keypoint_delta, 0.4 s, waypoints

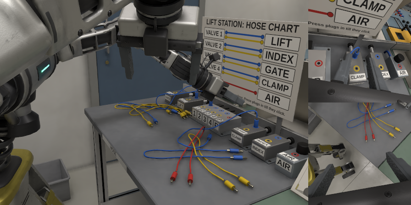R 12 112 472, 4 85 52, 99 5 -16, 100. L 265 288 838, 86 52 4, 15 -17 -97, 30. Base. Camera 431, 0 33 94, 100 0 0

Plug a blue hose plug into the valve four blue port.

R500500500 L496488488500506542458547503 B500500500
